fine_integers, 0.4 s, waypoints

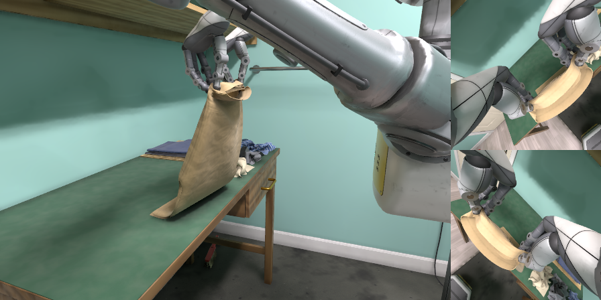R 484 -43 1148, -14 -4 -99, 96 25 -14, 1, tips 16 36 133, 26 52 135, 7 53 137, -11 52 132. L 481 97 1149, -14 2 -99, -98 16 14, 2, tips 16 -38 134, 26 -55 136, 9 -57 137, -11 -51 131. Base. Camera 178 702 1171, 40 -88 -25, -91 -41 -1
48427,-4304,114839,-18606,-24180,1705,78,1619,3580,13337,2562,5224,13511,694,5333,13651,-1113,5171,13173,48121,9684,114894,19715,-23215,-1606,166,1645,-3789,13428,2570,-5471,13592,875,-5680,13676,-1126,-5143,13096,0,0,0

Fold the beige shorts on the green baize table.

48439,-4334,114851,-18591,-24191,1706,0,2116,7643,11308,1729,2794,12160,495,3790,12751,-1113,5215,13156,48128,9661,114893,19728,-23228,-1624,0,2248,-8284,10991,1757,-2750,12185,490,-3956,12727,-1126,-5224,13091,2,19,0
